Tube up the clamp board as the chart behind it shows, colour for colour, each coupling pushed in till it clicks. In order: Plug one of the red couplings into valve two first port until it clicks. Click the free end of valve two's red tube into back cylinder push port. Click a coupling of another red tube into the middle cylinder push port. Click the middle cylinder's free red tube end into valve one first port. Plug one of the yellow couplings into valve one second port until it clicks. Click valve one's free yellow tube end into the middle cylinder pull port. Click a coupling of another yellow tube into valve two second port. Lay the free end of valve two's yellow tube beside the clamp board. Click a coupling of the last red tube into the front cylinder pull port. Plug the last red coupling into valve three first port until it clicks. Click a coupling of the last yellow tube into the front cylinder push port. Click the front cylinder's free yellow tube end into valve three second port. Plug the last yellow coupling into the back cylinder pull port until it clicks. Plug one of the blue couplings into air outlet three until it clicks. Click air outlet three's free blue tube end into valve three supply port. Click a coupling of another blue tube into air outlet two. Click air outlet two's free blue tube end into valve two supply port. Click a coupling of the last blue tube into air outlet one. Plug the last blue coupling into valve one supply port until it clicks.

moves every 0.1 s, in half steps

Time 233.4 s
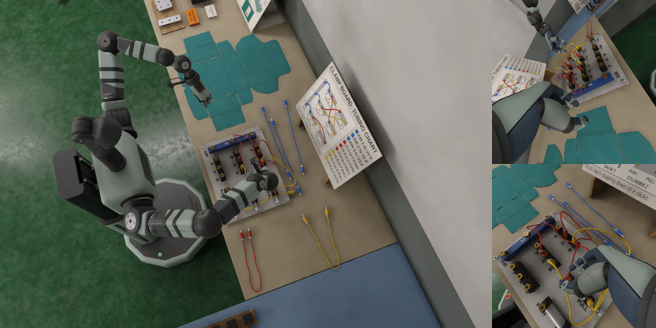C570 R491864376428568515564557551013t513521604i513557606m506536562r492534556e457794311 L438854454500600500428500569013t512478604i513443606m506463562r492466555e355793486

R485494381524514489500
R482496371530520483500
R481496372532524479500
R481496379531528475500
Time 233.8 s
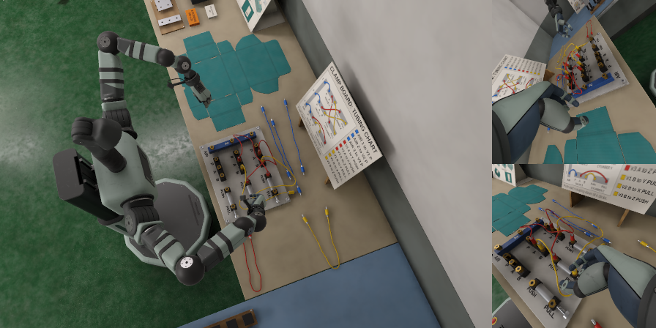C570 R488864350440570538577538551013t513521604i513557606m506536562r492534556e443799276 L438853453500600500428500569013t512478604i513443606m506463562r492466555e355793486

R483500397525528476500
R485502414518524481500e418616408
R487506425514522481500
R488516427511520481500e437662462
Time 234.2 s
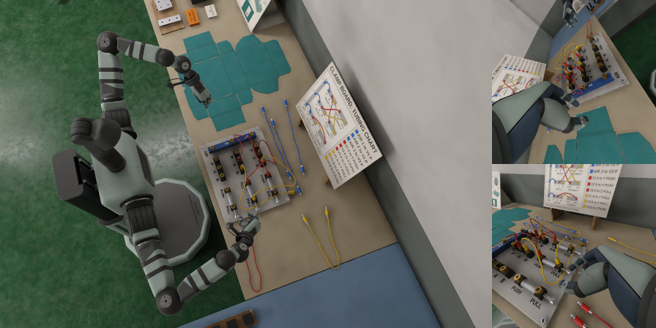C570 R484865330463570561591514539013t513521604i513557606m506536562r492534556e424825254 L438854453500600500428500569013t512478604i513443606m506463562r492466555e355793486

R486530423508520483500e431638483
R485558414507522486500e419612493
R485574422506520487500e418594503
R487578437503516491500
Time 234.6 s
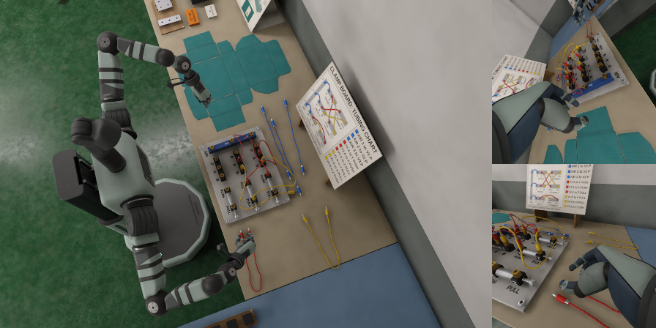C570 R482879313481570569597502525013t513521604i513557606m506536562r492534556e407853252 L438853453500600500428500569013t512478604i513443606m506463562r492466555e355793486

R493568457500510493500
R496556476
R498540489
R498520497
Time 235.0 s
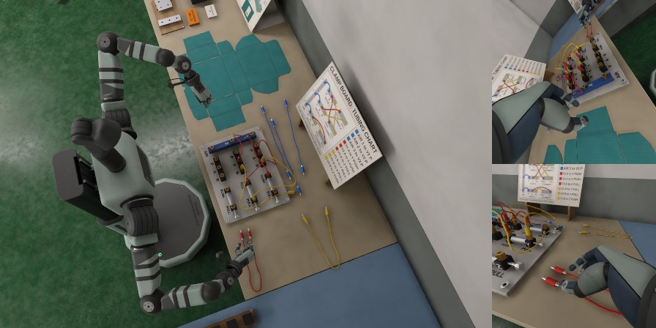C570 R481890308484571569598500522013t513521604i513557606m506536562r492534556e401859253 L438854453500600500428500569013t512478604i513443606m506463562r492466555e355793486

hold
hold
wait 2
R499496503
hold
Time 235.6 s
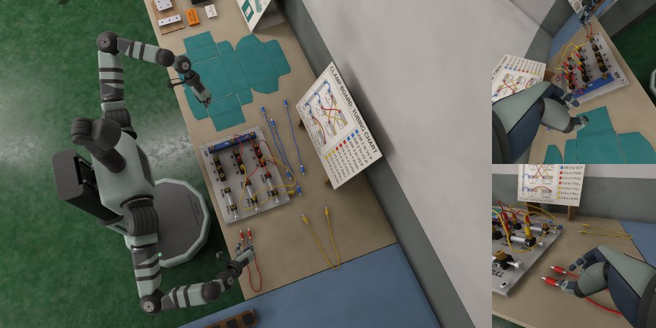C570 R481890308484571569598500522013t513521604i513557606m506536562r492534556e401859253 L438853453500600500428500569013t512478604i513443606m506463562r492466555e355793486

R499496503
hold
hold
hold
R490508518502502499500
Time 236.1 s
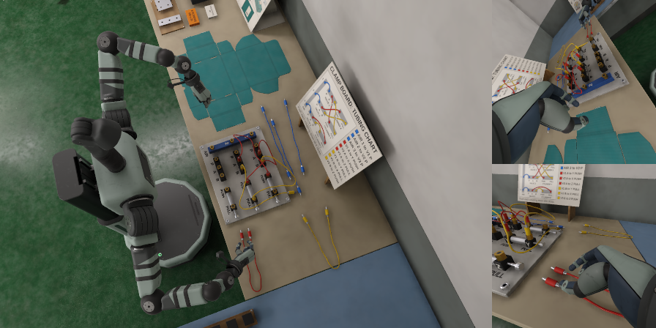C570 R482889309484571569598500522013t513521604i513557606m506536562r492534556e401858253 L438853453500600500428500569013t512478604i513443606m506463562r492466555e355793486

R484518537504502499500
R482532538e492528513
R486542530e493528514
R492540517
